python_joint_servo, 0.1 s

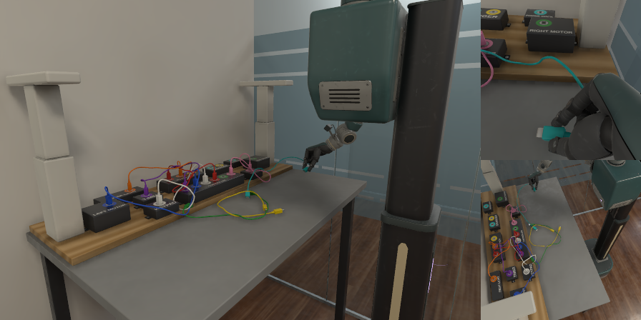R joints 9 93 -67 86 41 25 83, 377 -485 60, 19 51 -84, 95 -30 3, 5, tips 10 31 126, 17 56 127, 6 45 66, -10 42 59, -22 41 53. Torso joints 764. Base. Camera -170 703 402, 60 -77 -23, -79 -61 -1
arm.servo_j([0.164, 1.618, -1.176, 1.506, 0.719, 0.430, 1.448])
arm.gripper.move(0.005)
arm.move_thumb(0.010, 0.031, 0.126)
arm.move_index(0.017, 0.056, 0.127)
arm.move_middle(0.006, 0.045, 0.066)
arm.move_ring(-0.010, 0.042, 0.059)
arm.move_little(-0.022, 0.041, 0.053)
torso.move(0.764)
base.move(0.000, 0.000, 0.000)

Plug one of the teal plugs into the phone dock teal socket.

arm.servo_j([0.053, 1.559, -1.107, 1.415, 0.614, 0.563, 1.562])
arm.gripper.move(0.000)
arm.move_thumb(0.016, 0.048, 0.122)
arm.move_index(0.018, 0.044, 0.123)
arm.move_middle(0.007, 0.044, 0.065)
arm.move_little(-0.021, 0.041, 0.053)
torso.move(0.757)
